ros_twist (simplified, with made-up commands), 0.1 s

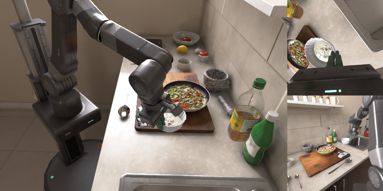R 594 124 1056, 4 29 -96, 17 -95 -28, 3. Camera 903 -250 1556, -58 54 -61, 68 73 0

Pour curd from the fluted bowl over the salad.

twist: {linear: {x: -0.061, y: 0.220, z: 0.004}, angular: {x: -0.05, y: 0.00, z: 0.46}}
gripper: {position: 0.000}
